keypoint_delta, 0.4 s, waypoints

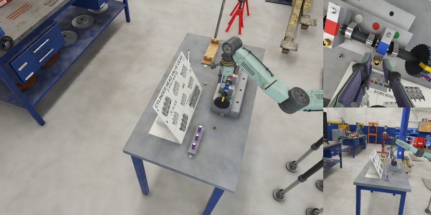R 306 928 863, 0 100 0, 1 0 -100, 21. Base. Camera 1107, -2 80 60, 100 3 0

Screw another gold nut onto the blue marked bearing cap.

R502500499467499483531499515 B500500500
